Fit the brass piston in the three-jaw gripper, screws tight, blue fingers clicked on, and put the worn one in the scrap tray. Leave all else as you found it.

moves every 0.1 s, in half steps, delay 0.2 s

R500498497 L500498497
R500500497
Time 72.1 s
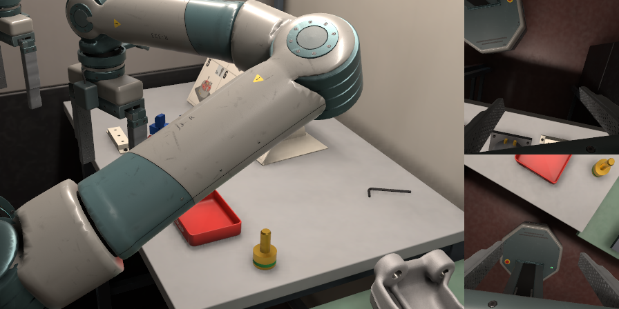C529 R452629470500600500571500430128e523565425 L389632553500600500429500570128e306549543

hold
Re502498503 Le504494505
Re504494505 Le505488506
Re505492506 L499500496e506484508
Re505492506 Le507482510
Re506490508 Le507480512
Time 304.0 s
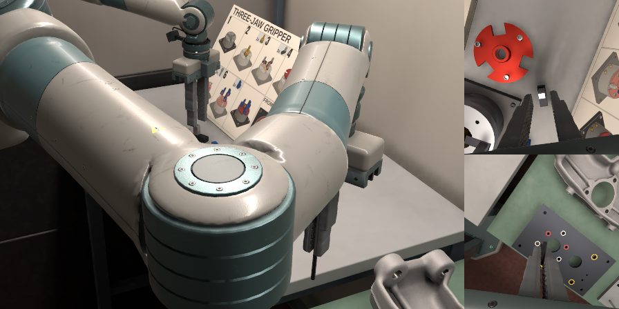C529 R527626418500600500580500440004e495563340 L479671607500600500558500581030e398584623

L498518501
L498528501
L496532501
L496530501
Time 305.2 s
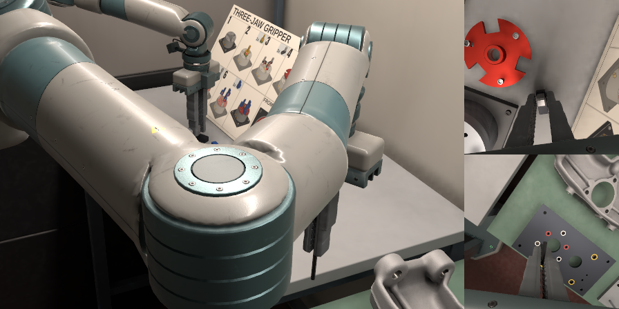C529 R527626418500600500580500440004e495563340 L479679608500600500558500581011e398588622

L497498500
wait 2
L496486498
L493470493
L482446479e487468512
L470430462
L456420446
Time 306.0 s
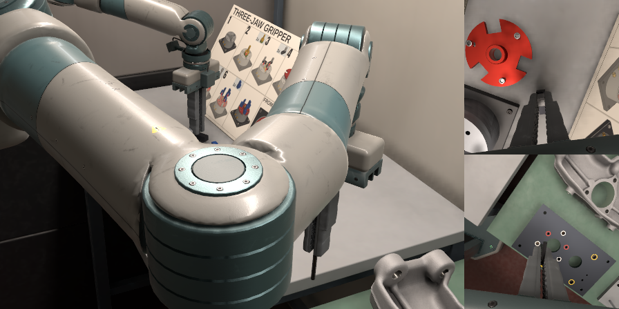C529 R527626419500600500580500440004e495563340 L479676607500600500558500581011e397586623

L446420433
L440420425
L441420422
L441422422
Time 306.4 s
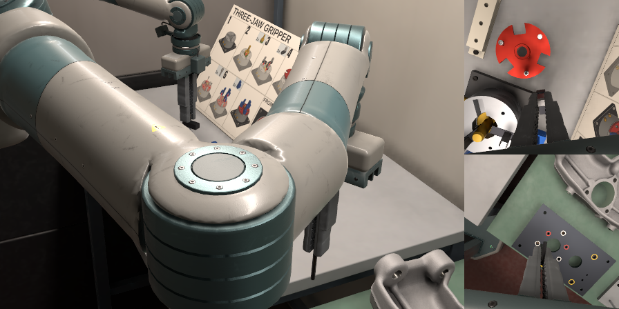C529 R527626418500600500580500440004e495563340 L472663597500600501558499581011e392579626

L443432425e487470509
L450460438e492482506
L459494451e498498501
L473536470
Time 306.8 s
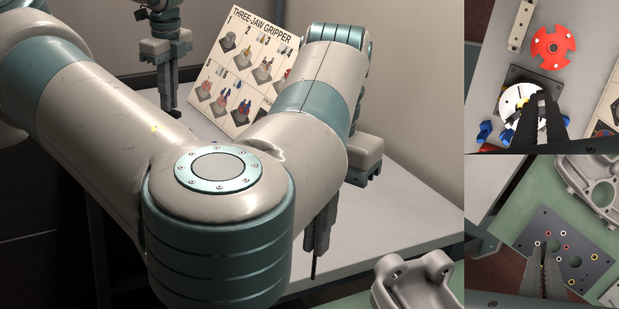C529 R527626418500600500580500440004e495563340 L463651585501600501558499581011e389575627

L487566485
L494566495
L496548498
L497524500
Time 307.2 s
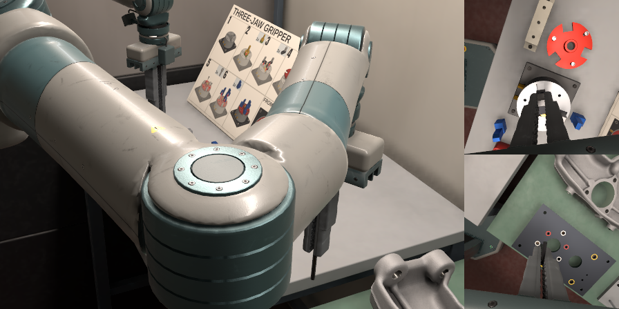C529 R527626418500600500580500440004e495563340 L458657578499600500558500581011e389579627

hold
hold
hold
hold
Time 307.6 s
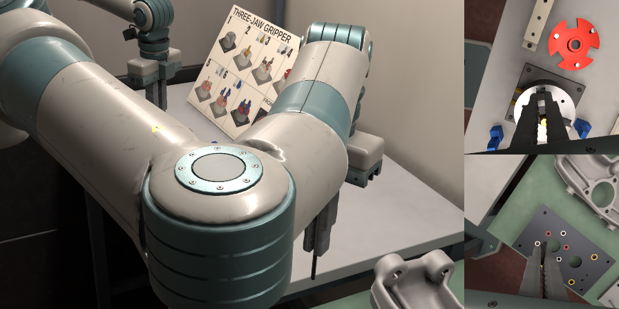C529 R527626418500600500580500440004e495563340 L458661578500600500558500581011e389581626

L496500501
L496504501
L496508501
L497510500
L497508500500500497500
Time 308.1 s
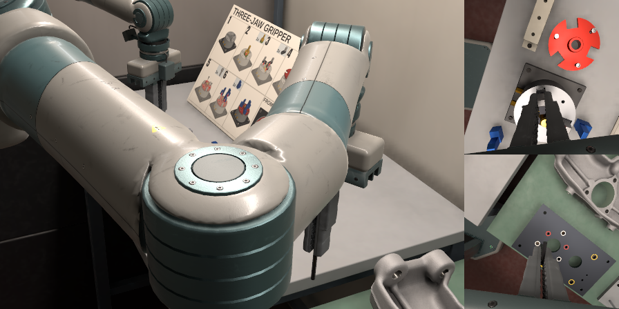C529 R527626418500600500580500440004e495563340 L458662578500600500558500581011e389582626

L497506500
hold
hold
hold
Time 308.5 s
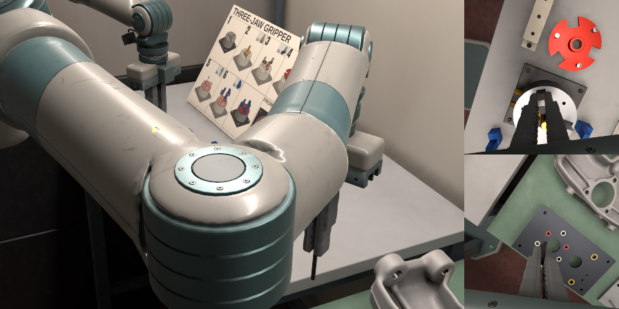C529 R527626418500600500580500440004e495563340 L458664578501600500558499581011e388583626

L498502501
L498504501
L498508501
L497510500
L497510500
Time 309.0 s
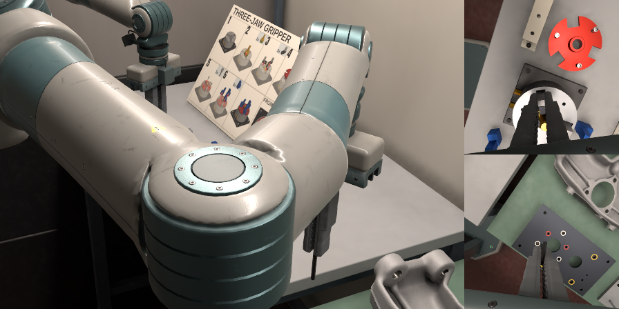C529 R527626418500600500580500440004e495563340 L458665578501600500558499581011e388583626

L497508500
hold
hold
L497500500500500500519
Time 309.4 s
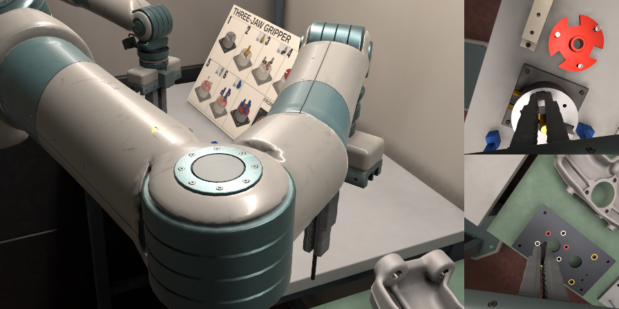C529 R527626418500600500580500440004e495563340 L458666578501600500558499581011e388584626

hold
hold
hold
L496496501
